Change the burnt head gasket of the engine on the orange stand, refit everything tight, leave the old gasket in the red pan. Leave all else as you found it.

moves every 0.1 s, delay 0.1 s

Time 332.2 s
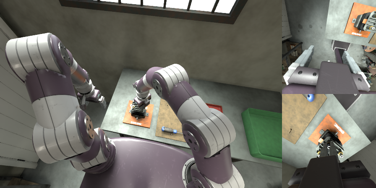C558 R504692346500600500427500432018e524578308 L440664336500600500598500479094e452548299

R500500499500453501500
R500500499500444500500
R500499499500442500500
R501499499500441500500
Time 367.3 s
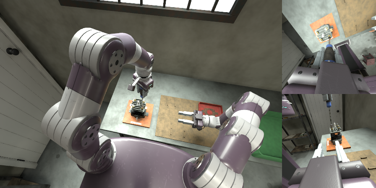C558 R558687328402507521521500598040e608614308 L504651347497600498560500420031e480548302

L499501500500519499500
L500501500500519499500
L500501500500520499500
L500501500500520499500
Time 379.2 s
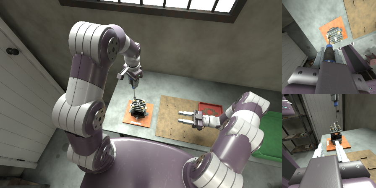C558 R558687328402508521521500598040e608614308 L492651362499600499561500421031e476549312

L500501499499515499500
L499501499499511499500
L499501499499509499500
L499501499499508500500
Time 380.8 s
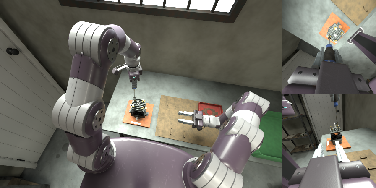C558 R558687328402507521521500598040e608614308 L492651362498600500520500402031e476549312

L499501499499508500500
L499501499499509500500
L499501499499509500500
L499501499499509500500
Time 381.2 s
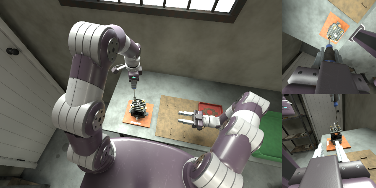C558 R558687328402507521521500598040e608614308 L492651362498600500511500401031e476549312

L499501499499509500500
L499501499499509500500
L500501499499510500500
L500501499499510500500
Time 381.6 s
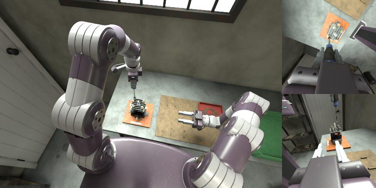C558 R558687328402508521521500598040e608614308 L492651362498600500501500400031e476549312

L499501499499509500500
L499499499500499499500
hold
hold
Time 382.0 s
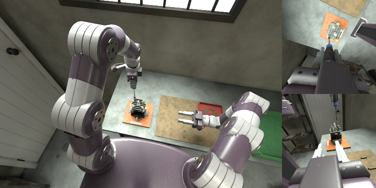C558 R558687328402508521521500598040e608614308 L492651362499600500499500400031e475549311

hold
hold
L500493499
L500487499
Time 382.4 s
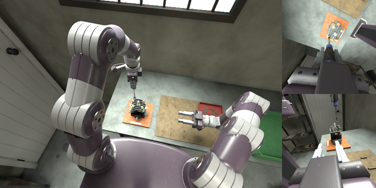C558 R558687328402508521521500598040e608614307 L492650362499600500499500400031e475549311

L500485499
L499488499500499500500
L498493499500496500500
L499497500500492499500
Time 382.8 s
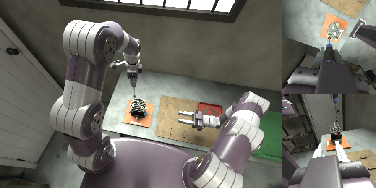C558 R558687328402507521521500598040e608614308 L492645362499600500502500400031e475547309

L499499500499487498500
L499499499498483497500
L498499498499482497500
L498499498499482497500
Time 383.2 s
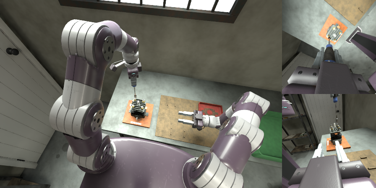C558 R558687328402508521521500598040e608614307 L492645362503600498525498403031e473547309

L499499497498481497500
L499499498498481497500
L499500498499481497500
L499500497499481497500
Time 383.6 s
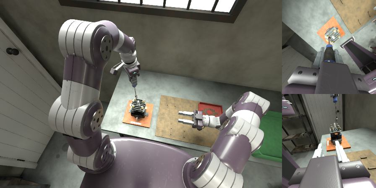C558 R558687328402508521521500598040e608614307 L492645361508600498551494414031e472547309

L499499496499482497500
L499499495498482497500
L498500496498481497500
L499500496499481497500
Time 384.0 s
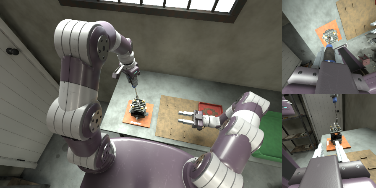C558 R558687328402507521521500598040e608614307 L492646360514599499575489435031e471546308

L500500495499482497500
L500499495498481497500
L500499495498481497500
L500500494499482497500
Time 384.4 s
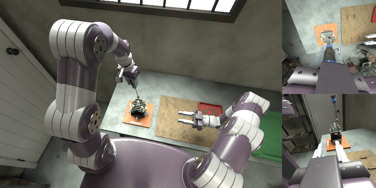C558 R558687328402507521521500598040e608614307 L492646358518598500588484455031e470545306

L500500494499482496500
L500499494498481497500
L501499495499481497500
L502500494499482497500
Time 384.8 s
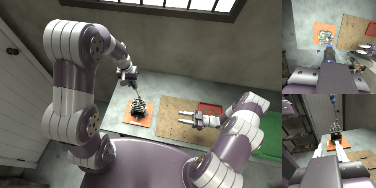C558 R558687328402508521521500598040e608614307 L493646357522598504596479482031e469544303

L502500493499482497500
L502499493498481497500
L502499493498481496500
L502500494499481496500
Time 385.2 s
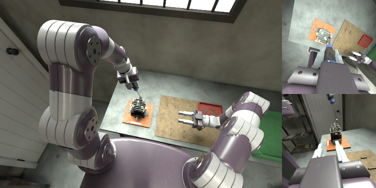C558 R558687328402507521521500598040e608614308 L494646354525597509596474510031e468543300

L502500493499481497500
L503500493498482497500
L504500494498482497500
L504501494499483497500
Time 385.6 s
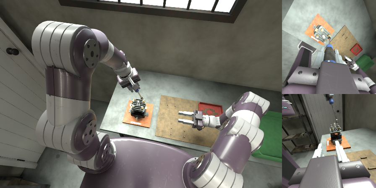C558 R558687328402508521521500598040e608614308 L495647352526596513588471537031e469542298

L503504495499487498500
L501507496499492498500
L500506498500496499500
hold
